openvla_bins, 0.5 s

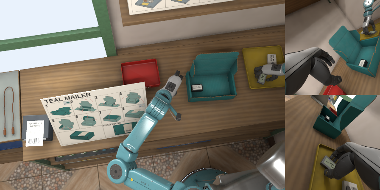R 593 -85 1468, 1 31 95, -92 -36 13, 37, tips 15 21 124, 21 73 125, 4 74 125. L 141 -41 1281, 15 0 99, -41 91 7, 47, tips 15 -16 124, 21 -78 125, 4 -78 125. Base. Camera 2196, 0 -31 -95

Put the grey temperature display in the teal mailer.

128 128 128 128 128 128 40 129 143 125 127 119 126 128 124 127 128 128 128 128 128 128 124 128 128 128 128 128 128 128 128 128 128 128 128
